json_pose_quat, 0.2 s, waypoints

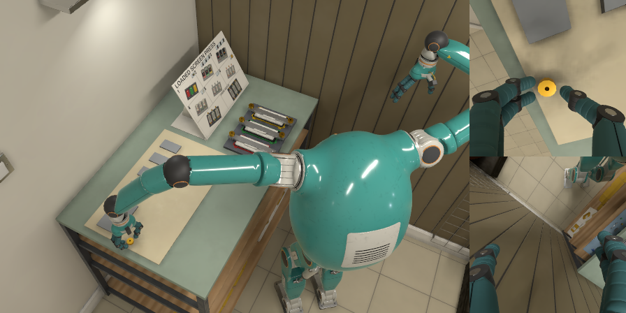R 267 -350 1153, 0 0 -100, 0 100 0, 126, tips 0 -75 146, 12 74 147, -12 74 147. L 91 769 831, 0 -2 -100, 45 -89 1, 32, tips 0 25 145, 12 -24 147, -12 -24 146. Base. Camera -711 571 2262, 60 -15 -79, -23 -97 0
{"right": {"position": [0.267, -0.350, 1.153], "rotation": [0.000, 0.000, 1.000, -0.001], "gripper": 0.126, "thumb": [0.000, -0.075, 0.146], "index": [0.012, 0.074, 0.147], "middle": [-0.012, 0.074, 0.147]}, "left": {"position": [0.091, 0.769, 0.831], "rotation": [0.008, 0.973, 0.231, -0.002], "gripper": 0.032, "thumb": [0.000, 0.025, 0.145], "index": [0.012, -0.024, 0.147], "middle": [-0.012, -0.024, 0.146]}, "base": [0.000, 0.000, 0.000]}

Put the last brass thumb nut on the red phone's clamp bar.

{"left": {"position": [0.091, 0.769, 0.826], "rotation": [0.007, 0.973, 0.231, -0.001], "middle": [-0.012, -0.025, 0.147]}}
